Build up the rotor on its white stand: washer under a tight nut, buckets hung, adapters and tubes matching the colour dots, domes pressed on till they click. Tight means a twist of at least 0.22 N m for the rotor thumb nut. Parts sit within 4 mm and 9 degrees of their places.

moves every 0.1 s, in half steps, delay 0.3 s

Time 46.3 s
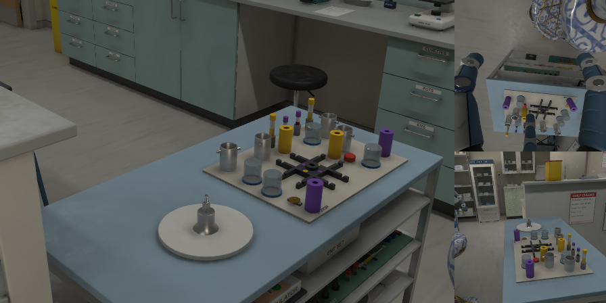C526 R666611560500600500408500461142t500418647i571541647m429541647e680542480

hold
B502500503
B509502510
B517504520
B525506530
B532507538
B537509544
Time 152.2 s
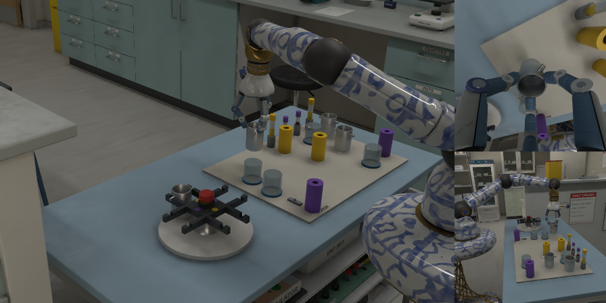C526 R520655610500600501600500491040t500474646i525516646m475515646e551586533

R455472403500472500500i461474469
R453474403500472500500
R454476401498472499500
R453478403498474499500
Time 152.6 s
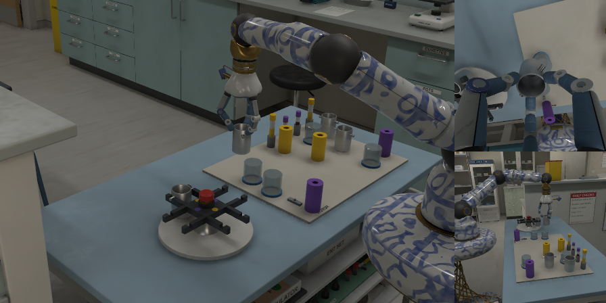C526 R510648589499600501599501512040t500474646i525516646m475515646e552581517

R453482403500472500500e506500450
R452484400500472500500
R452488400498472499500
R454492401498472499500
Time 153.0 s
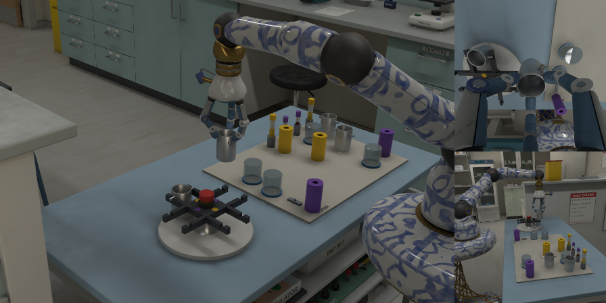C526 R499643567500600501595500532040t500474646i525516646m476515646e555578506

R454496401500472500500
R452500400500472500500
R453508403498472499500e492524474
R454518405498472499500
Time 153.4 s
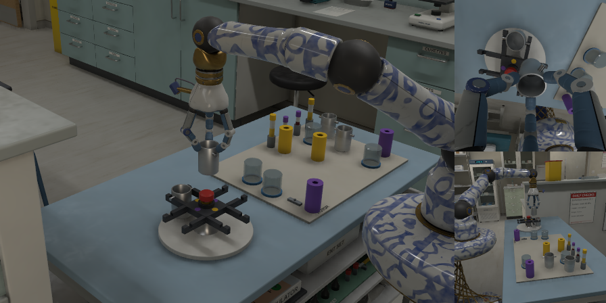C526 R489642545500600501585499552040t500474646i525516646m476515646e556579497

R461532419499478502500
R473540441499484502500
R485536466497490501500
R493526488
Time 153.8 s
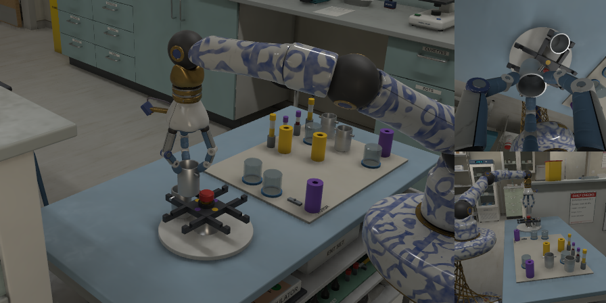C526 R478646525500600501573499568040t500474646i525516646m476515646e554585492

R499514497500498500500
hold
Rt500533481i461473469
hold
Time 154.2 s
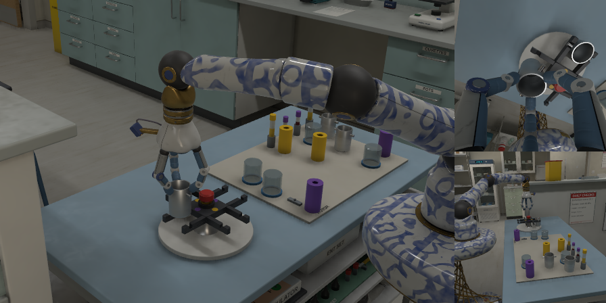C526 R476652520501600501570499571040t500474646i525516646m476515646e553588491

R500500500
R499506502
R501516503
R501528503501500503500
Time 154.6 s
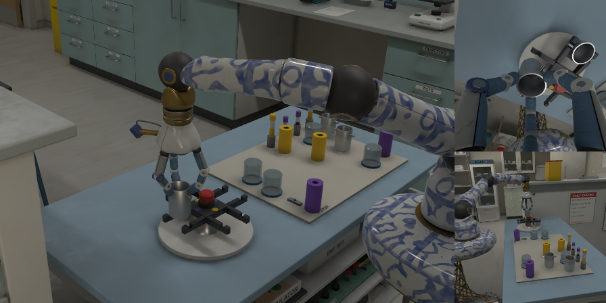C526 R476652520500600501570499572040t500474646i525515646m476515646e553588491

R500536500
R500540500
R500544500
R501542498e492522489
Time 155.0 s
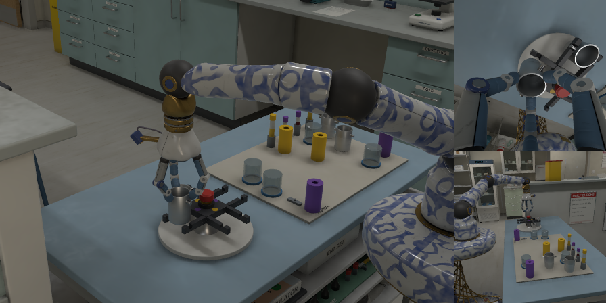C526 R476658521499600501570500572040t500474646i526515646m476515646e552590489

R502538501
R502530501
R500516500
R500506500
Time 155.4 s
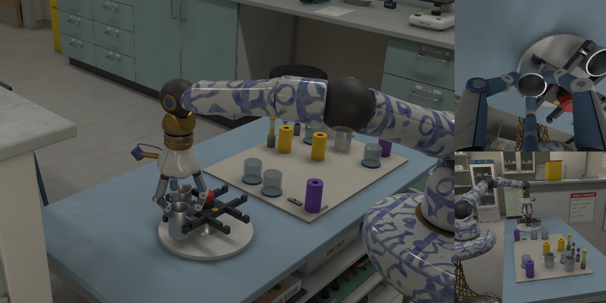C526 R476668521500600501570500572040t500474646i526515646m476515646e551594487

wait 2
Rt500518492i477485488m523486488
Rt500501500i499500500m501500500
Rt500499500i501500500m499500500
Rt500499500i501501500m499501500
Rt500499499i500501500m498501500
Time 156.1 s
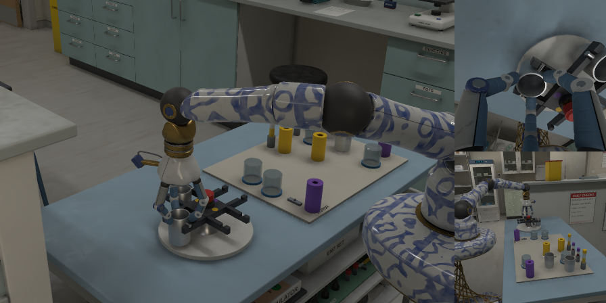C526 R476670521499600501570500572041t500473646i526515646m476515646e551595487

Rt500499499i501501500m497501500
Rt500494500i504503500m493503501
Rt500493500i505504500m491503501
Rt500495501i505504501m491504502
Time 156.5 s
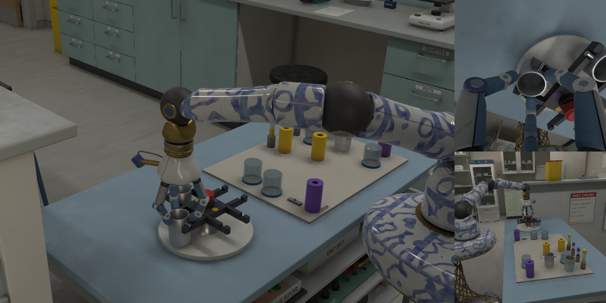C526 R476670521499600501570500572046t500470646i528516646m475516645e551595487

Ri501501500m492503501
Ri499499500m493503501
hold
Rm495502501
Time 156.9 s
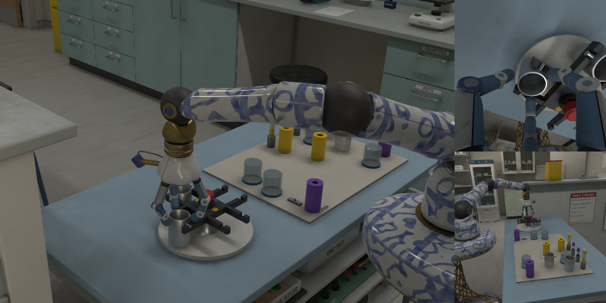C526 R476670521499600501570500572058t500464646i533520647m470518646e551594487

Rm496502502
hold
R500502500500500500500
Rm497501501
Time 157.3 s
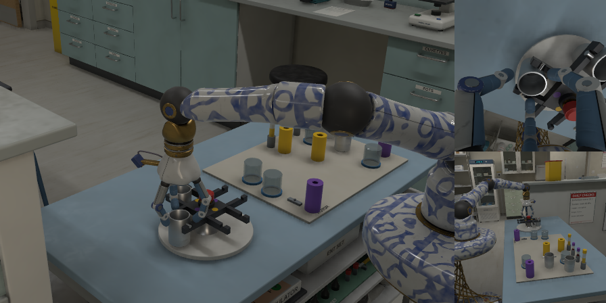C526 R476670521500600501570500572059t500464647i532519646m467519646e551595487

hold
Rm498501501
hold
hold
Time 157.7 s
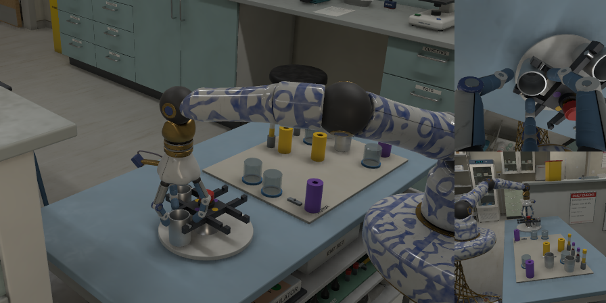C526 R476669521500600501570499572059t500464647i532519646m467519647e551595488

hold
Rm498501501
hold
R502500501m499501501
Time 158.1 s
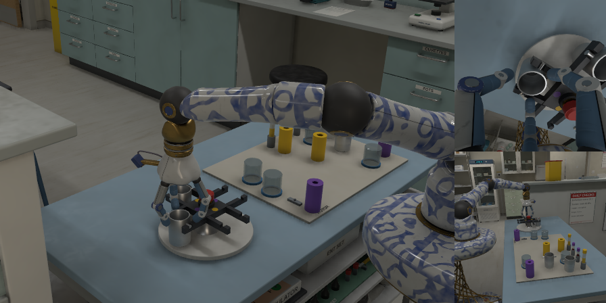C526 R476669521500600501570499572058t500464647i532519646m467519647e551595488

R503488504
R511474514500498500500t500498500i501501500m497502501
R530460534500494500500m499501500
R548456554500492500500m500500499
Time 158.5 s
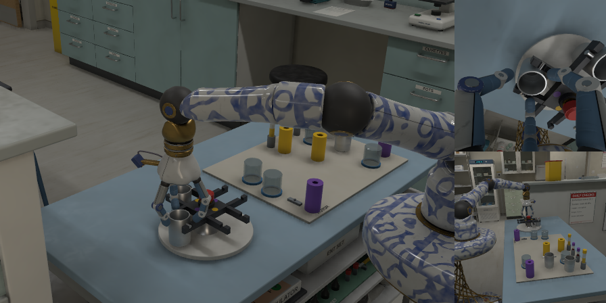C526 R477669521500600501570499572059t500464647i532519646m467519647e551594488

R560462566500490500500i501500500
R566470576500490500500m501499499e523456508
R569478579501490498500
R571484580501490498500
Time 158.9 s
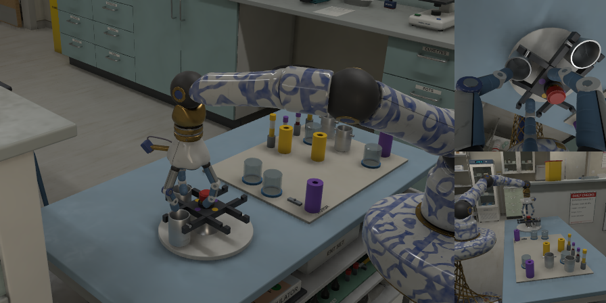C526 R484661529500600501566500575061t500462647i533519646m466520647e556584489

R572488581501490498500
R572490581501488498500e514470527
R572492581501488498500e510474529
R571494580501490498500e510476536
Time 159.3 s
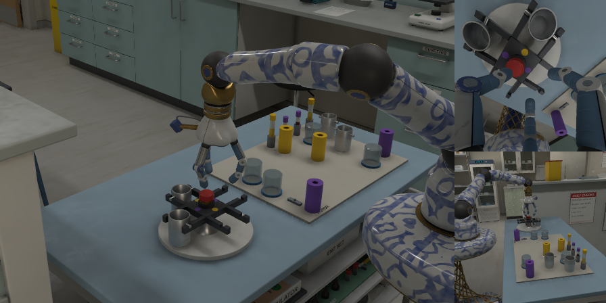C526 R500657546499600500560500580061t500462647i533519646m467519646e560575493

R571496580501490498500e510476540
R571498580501490498500e509480542
R572500581500488500500e507482545
R572500581500488500500
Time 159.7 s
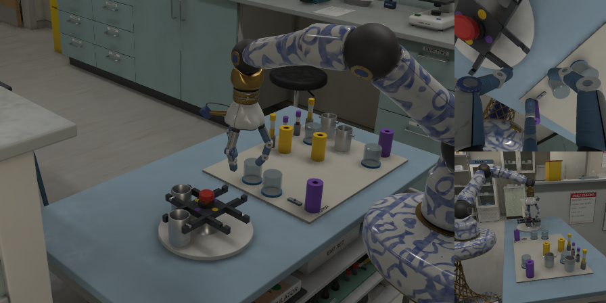C526 R516656563500600500553500585061t500462647i533519646m467519646e563569501

R572500581501490498500
R571502580501490498500
R571504580503490499500
R571504580502490501500e505500555
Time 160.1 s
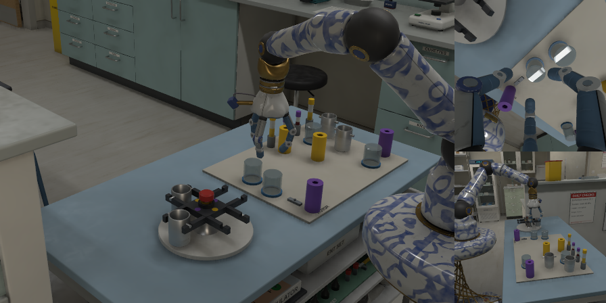C526 R532655581499600500545501589061t500462647i533519646m467519646e565565512

R571504578500488500500e503504559
R571506578501488498500e505506564
R571506578501490498500e509506566
R571506580500490500500e510510569
